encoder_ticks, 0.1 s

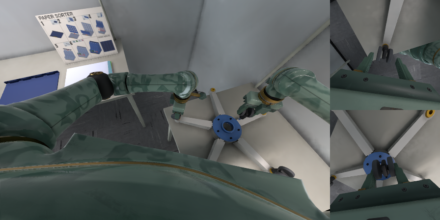R joints 52 60 -59 111 106 -111 86, 409 -318 153, -3 0 -100, -8 -100 0, 46. L joints 63 12 -82 98 97 -116 -152, 379 -6 119, 0 0 -100, -100 5 0, 62. Torso joints 380. Base. Camera 114 12 617, 45 9 -89, 19 -98 0
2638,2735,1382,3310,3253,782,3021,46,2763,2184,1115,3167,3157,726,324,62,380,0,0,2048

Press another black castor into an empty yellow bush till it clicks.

2631,2748,1406,3190,3234,831,3009,36,2776,2182,1115,3171,3177,717,335,62,380,0,0,2048
